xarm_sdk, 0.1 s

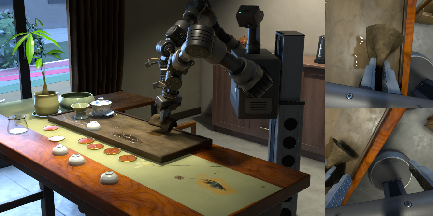R 455 40 167, 0 0 -100, 0 -100 0, 110. L 459 188 81, 21 -33 -92, -78 -62 4, 13. Camera 378 2146 651, 4 -97 -26, -100 -4 -1
right.set_servo_cartesian([455.1, 39.8, 166.6, 179.9, 0.0, 0.1])
right.set_gripper_position(850)
left.set_servo_cartesian([458.7, 187.7, 80.6, 177.3, -22.9, -50.3])
left.set_gripper_position(98)

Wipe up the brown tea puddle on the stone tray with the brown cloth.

right.set_servo_cartesian([455.0, 39.9, 166.9, 180.0, 0.0, 0.1])
left.set_servo_cartesian([454.9, 161.1, 72.3, 176.4, -23.7, -51.0])
left.set_gripper_position(50)
